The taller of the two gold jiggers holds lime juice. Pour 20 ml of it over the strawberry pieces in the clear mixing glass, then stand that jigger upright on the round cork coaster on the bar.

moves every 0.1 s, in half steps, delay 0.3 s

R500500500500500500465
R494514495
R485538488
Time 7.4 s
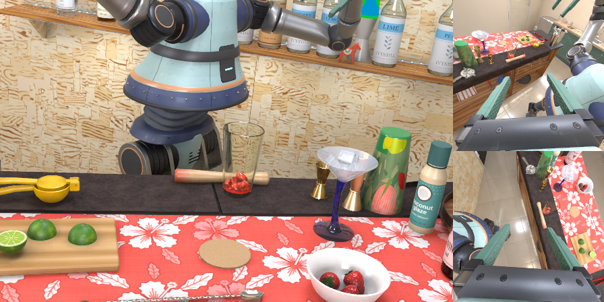C523 R488540589544589487481495402080e409533607 L568558653444545431417468546080e602591732

R478562482
R474580475500502498500
R479590472
R489592469500502498500e486592462
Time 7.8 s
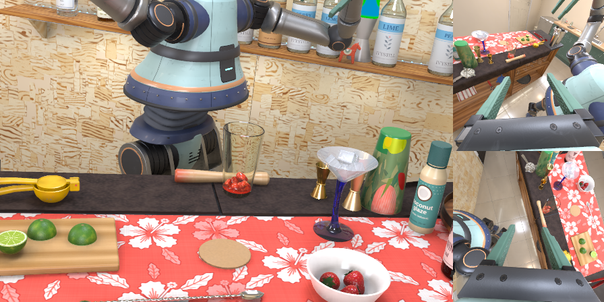C523 R486545588544589487481495402053e408537605 L568558653444545431417468546080e602591732

R503592466e486574482
R520596462500502498500e486550501
R536588459502502498500e492526501
R556580460502502498500
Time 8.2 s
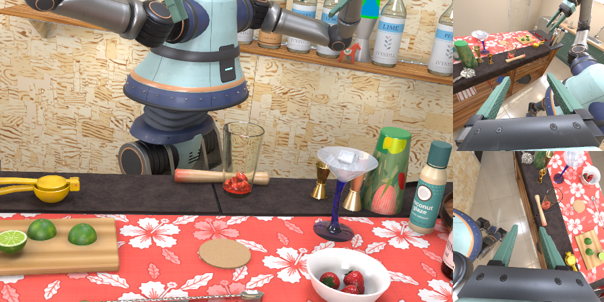C523 R483562582545588487481495402045e403556596 L568558653444545431417468546080e602591732

R575564459500502496500
R587552459500502496500
R596542462500502496500
R600534462500504496500
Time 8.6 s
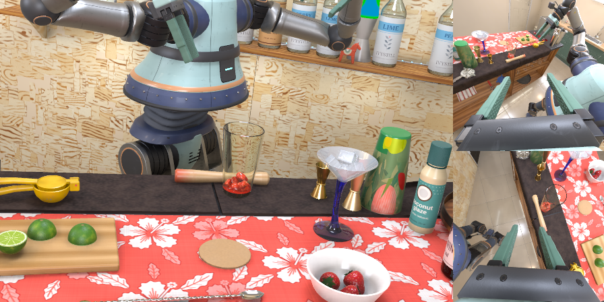C523 R493583573547587487480497402045e402564594 L568558653444545430417468546080e602591732

R603530460502504496500
R603526460503504494500e622576432
R602524462e609556455
R601522460500502496500
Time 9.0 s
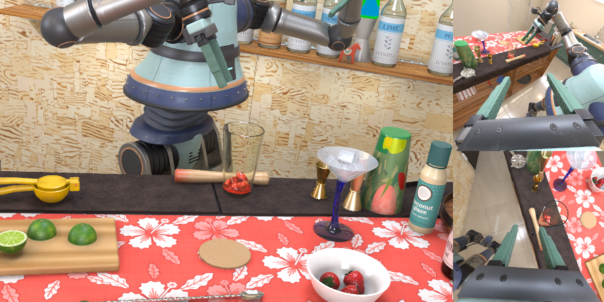C523 R511591566549586487478497402045e418571577 L568558653444545430417468546080e602591732

R601524458500502496500
R597528456
R595530455500502498500
R591534453
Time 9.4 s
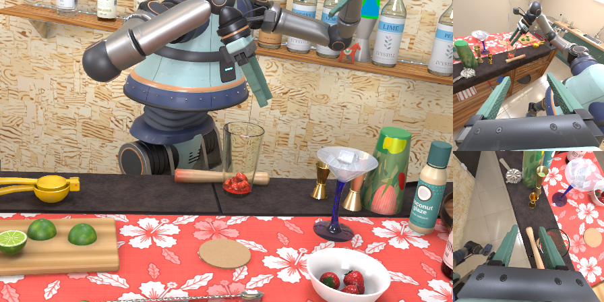C523 R536596556551585488477500403045e444585565 L568558653444545431417468546080e602591732

R588540449498502496500
R578544448
R561542452500502498500
R546538460
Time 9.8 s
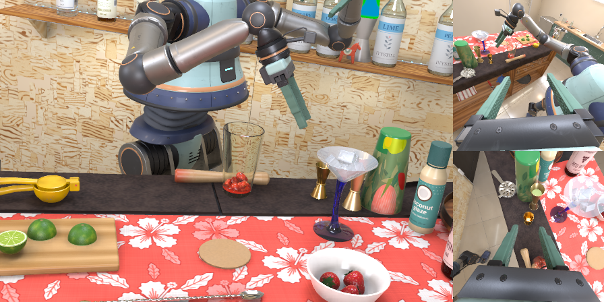C523 R557603547552585488477500403045e463590564 L568558653444545430417468546080e602591732

R529528471
R512514483
hold
hold
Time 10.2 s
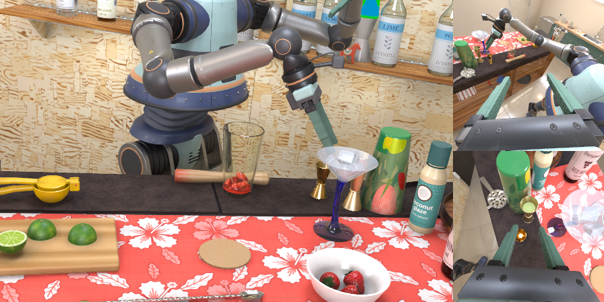C523 R570611538552584487476500403045e476592566 L568558653444545430417468546080e602591732

hold
R498500500
R506504501
R520510504500498500500
R532522505500496500500
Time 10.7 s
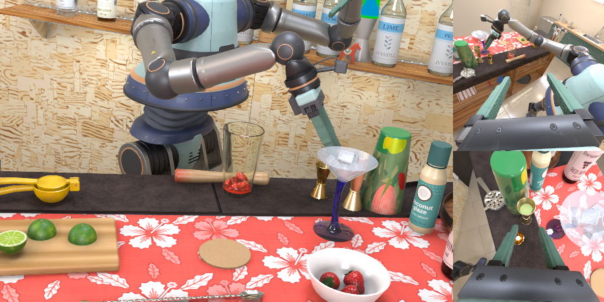C523 R571612537553584487476500403045e477592566 L568558653444545431417468546080e602591732

R536536502500496500500
R534544497500496500500
R533544495
R526538497
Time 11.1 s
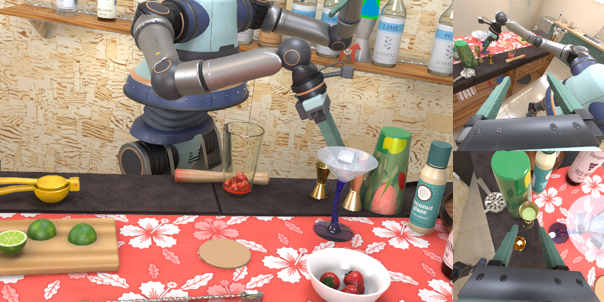C523 R576615538553584488477500403045e480592567 L568558653444545431417468546080e602591732

R516528498
R510518497
hold
R502502500
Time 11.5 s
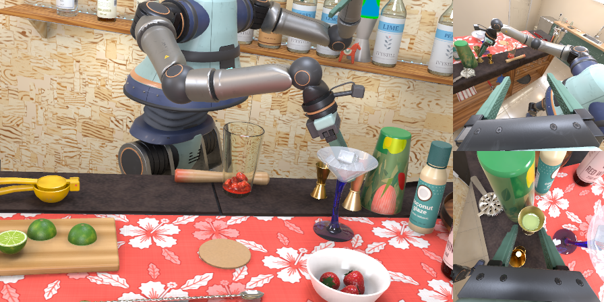C523 R582623537553584489479501402045e486595569 L568558653444545431417468546080e602591732

hold
hold
R500500500500500500460
R500500500500500500460
R500500500500500500461
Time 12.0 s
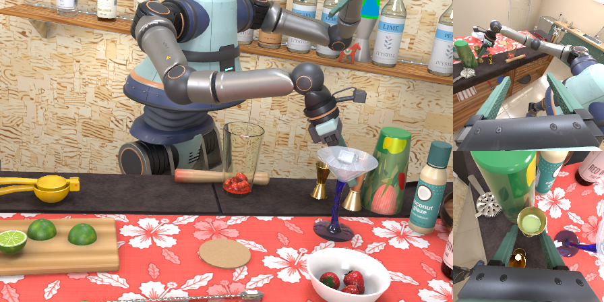C523 R584626536553584489479500402045e487595570 L568558653444545431417468546080e602591732

hold
hold
R500498500
hold
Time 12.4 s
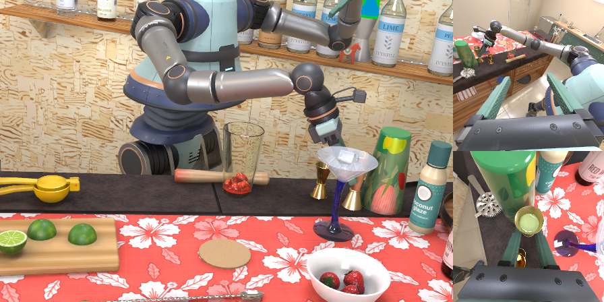C523 R584626536553584489479500402024e487595570 L568558653444545431417468546080e602591732

hold
hold
hold
hold
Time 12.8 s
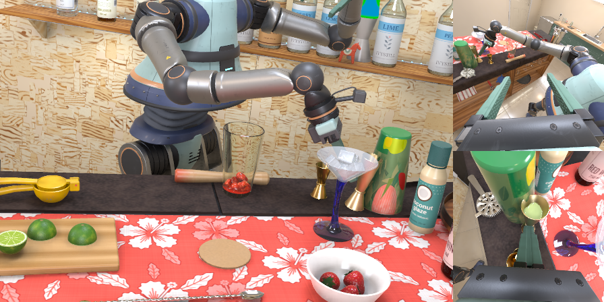C523 R583626536553584489479500402000e487595570 L568558653444545431417468546080e602591732

hold
hold
hold
hold
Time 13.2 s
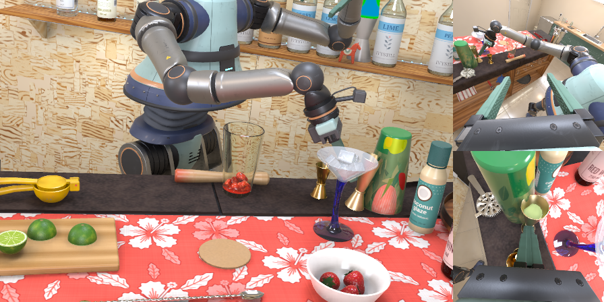C523 R583626536553584489479500402000e487595570 L568558653444545431417468546080e602591732

hold
hold
hold
hold
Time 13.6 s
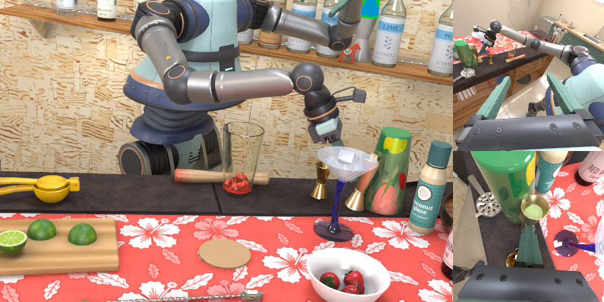C523 R583626536553584489479500402000e487595570 L568558653444545431417468546080e602591732

hold
hold
R500500500500500500540
R500500500500500500540
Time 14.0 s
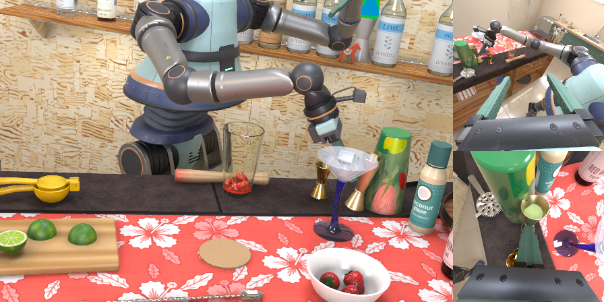C523 R583626536553584489479500402000e487595570 L568558653444545431417468546080e602591732

R500500500500500500540
R500500500500500500535
hold
hold
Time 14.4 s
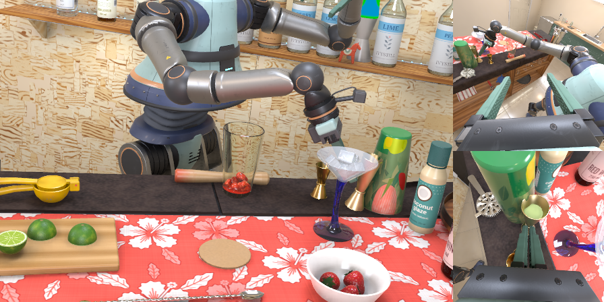C523 R583626536553584489479500402008e487595570 L568558653444545431417468546080e602591732

hold
hold
hold
hold
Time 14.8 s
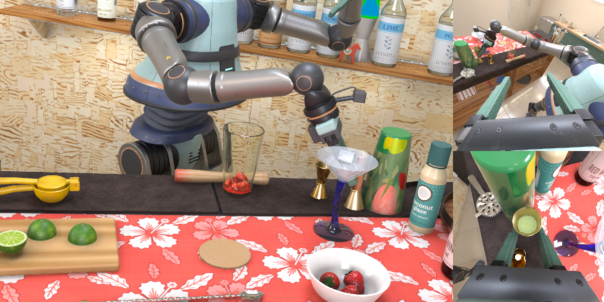C523 R583626536553584489479500402039e487595570 L568558653444545431417468546080e602591732

hold
hold
hold
hold
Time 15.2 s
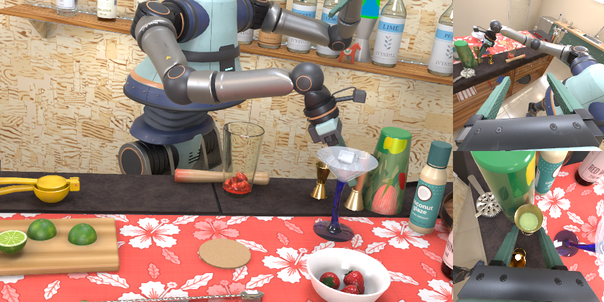C523 R583626536553584489479500402043e487595570 L568558653444545431417468546080e602591732

hold
hold
R504504500500494500500
R510508501500488500500
